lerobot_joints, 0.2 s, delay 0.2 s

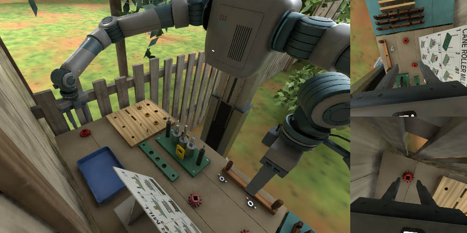R joints 70 42 -95 67 -97 67 -73, 681 -394 59, 0 0 -100, -99 -17 -1, 56. L joints 87 72 -88 129 89 -89 -33, 444 368 297, 0 -1 -100, 100 0 0, 70. Torso joints 875. Base. Camera 774 350 683, -55 -51 -66, -73 67 9
{"right_j1.pos": 70.4, "right_j2.pos": 42.4, "right_j3.pos": -95.0, "right_j4.pos": 67.0, "right_j5.pos": -96.8, "right_j6.pos": 67.3, "right_j7.pos": -73.3, "right_grip.pos": 44, "left_j1.pos": 86.8, "left_j2.pos": 71.7, "left_j3.pos": -88.1, "left_j4.pos": 129.4, "left_j5.pos": 88.6, "left_j6.pos": -89.5, "left_j7.pos": -32.5, "left_grip.pos": 55, "t1.pos": 874.9, "forward.pos": 0.0, "left.pos": 0.0, "turn_left.pos": 0.0}

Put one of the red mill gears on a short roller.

{"right_j1.pos": 70.4, "right_j2.pos": 42.5, "right_j3.pos": -95.0, "right_j4.pos": 67.2, "right_j5.pos": -96.8, "right_j6.pos": 67.3, "right_j7.pos": -73.2, "right_grip.pos": 44, "left_j1.pos": 86.8, "left_j2.pos": 71.7, "left_j3.pos": -88.1, "left_j4.pos": 129.5, "left_j5.pos": 88.6, "left_j6.pos": -89.5, "left_j7.pos": -32.5, "left_grip.pos": 55, "t1.pos": 874.8, "forward.pos": 0.8, "left.pos": 0.0, "turn_left.pos": 0.0}
